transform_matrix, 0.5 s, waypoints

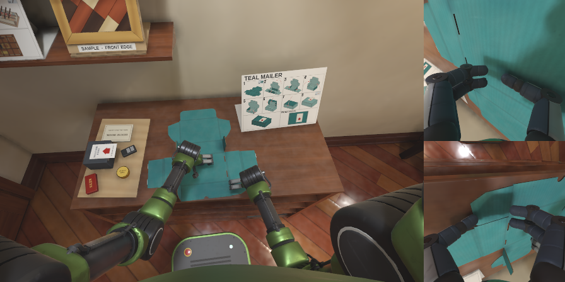R 380 -166 17, 19 36 -91, -7 93 36, 49, tips 0 -35 131, 12 31 131, -12 31 131. L 511 -30 15, 16 -56 -81, 8 83 -56, 20, tips 0 19 129, 12 -18 130, -12 -18 130. Base. Camera 96 -8 960, 49 -6 -87, -11 -99 0
right matrix: -0.979 -0.073 0.189 0.380 0.001 0.932 0.363 -0.166 -0.203 0.356 -0.912 0.017; gripper: 0.049; thumb: 0.000 -0.035 0.131; index: 0.012 0.031 0.131; middle: -0.012 0.031 0.131
left matrix: -0.983 0.078 0.165 0.511 -0.029 0.825 -0.564 -0.030 -0.180 -0.559 -0.809 0.015; gripper: 0.020; thumb: 0.000 0.019 0.129; index: 0.012 -0.018 0.130; middle: -0.012 -0.018 0.130
base: 0.000 0.000 0.000

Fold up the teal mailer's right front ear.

right matrix: -0.970 -0.125 0.209 0.379 0.000 0.859 0.512 -0.165 -0.244 0.497 -0.833 0.033; gripper: 0.035; thumb: 0.000 -0.030 0.129
left matrix: -0.984 0.075 0.161 0.508 -0.031 0.820 -0.572 -0.030 -0.175 -0.568 -0.804 0.008; gripper: 0.031; thumb: 0.000 0.030 0.134
